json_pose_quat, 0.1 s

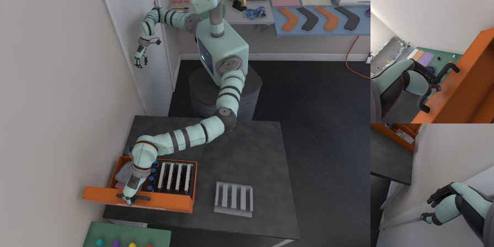R 426 -179 222, 0 -1 -100, 88 47 0, 24, tips 13 21 105, 18 57 105, 4 58 105. L 627 585 271, 17 3 -99, -67 -73 -13, 2, tips 13 -32 104, 17 -49 105, 3 -44 105. Base. Camera 475 886 1010, -14 -58 -80, -94 33 -8
{"right": {"position": [0.426, -0.179, 0.222], "rotation": [0.001, 0.516, 0.857, -0.002], "gripper": 0.024, "thumb": [0.013, 0.021, 0.105], "index": [0.018, 0.057, 0.105], "middle": [0.004, 0.058, 0.105]}, "left": {"position": [0.627, 0.585, 0.271], "rotation": [0.043, -0.927, 0.364, -0.074], "gripper": 0.002, "thumb": [0.013, -0.032, 0.104], "index": [0.017, -0.049, 0.105], "middle": [0.003, -0.044, 0.105]}, "base": [0.000, 0.000, 0.000]}

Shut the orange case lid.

{"right": {"rotation": [0.001, 0.516, 0.857, -0.001]}, "left": {"position": [0.623, 0.577, 0.276], "rotation": [0.044, -0.927, 0.365, -0.074], "gripper": 0.000, "thumb": [0.013, -0.045, 0.099], "index": [0.017, -0.042, 0.103], "middle": [0.003, -0.040, 0.103]}}
